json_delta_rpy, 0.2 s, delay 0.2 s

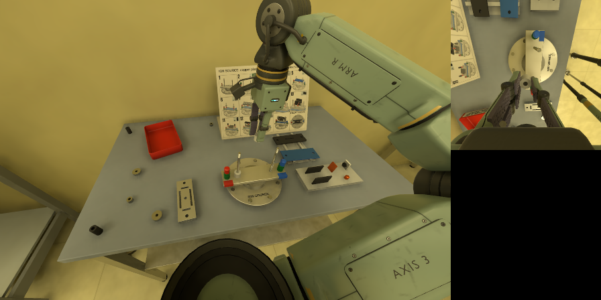R 581 -82 1052, 1 1 -100, -98 -20 -1, 20. Base. Head 2 45. Camera 236 2 1329, 70 2 -71, 3 -100 0

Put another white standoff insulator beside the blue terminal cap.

{"arm": {"position": {"x": -3.8, "y": -15.1, "z": -8.6}, "grip": 0.12}}
